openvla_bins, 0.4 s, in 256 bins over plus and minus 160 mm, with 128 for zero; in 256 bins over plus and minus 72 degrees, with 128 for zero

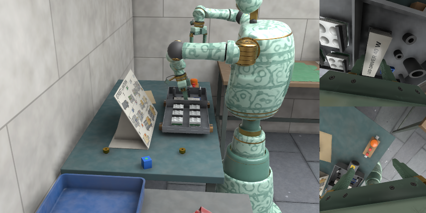R 254 -411 2220, -1 92 39, 77 -24 59, 110. L 156 -46 1940, 26 90 35, 9 -38 92, 44. Base. Camera 792, 0 -92 -39

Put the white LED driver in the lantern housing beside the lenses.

128 128 128 128 128 128 255 129 129 128 129 128 128 126 128 128 128
